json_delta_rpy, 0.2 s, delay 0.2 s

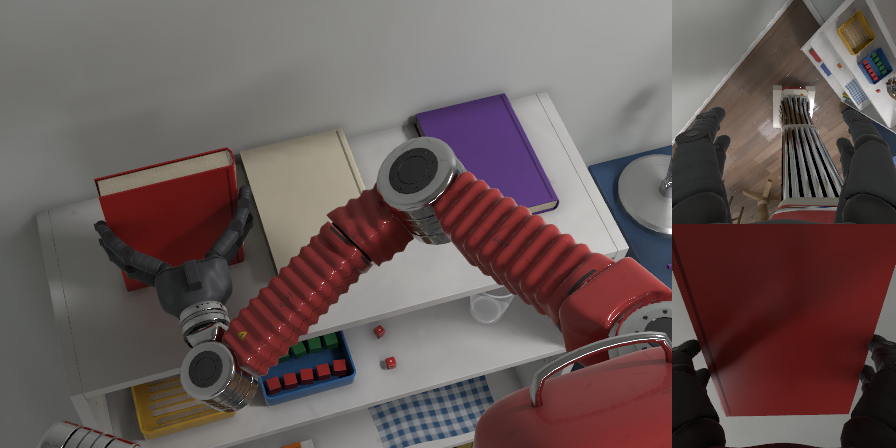R 627 -282 149, 71 -70 3, 70 71 0, 126, tips 18 -93 134, 18 92 135, -18 91 135, -18 -93 134. L 408 120 230, 0 0 -100, 0 -100 0, 126, tips 18 74 147, 18 -74 147, -18 -74 147, -18 74 147. Camera 108 287 1292, 24 -48 -84, -88 -47 1

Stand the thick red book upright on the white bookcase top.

{"right": {"position": {"x": 0.2, "y": 0.1, "z": -0.3}, "thumb": {"thumb_x": -0.1, "thumb_y": -2.5, "thumb_z": -2.4}, "index": {"index_x": 0.0, "index_y": 2.5, "index_z": -2.6}, "middle": {"middle_x": 0.0, "middle_y": 2.6, "middle_z": -2.1}, "ring": {"ring_x": 0.0, "ring_y": -3.0, "ring_z": -2.1}}}
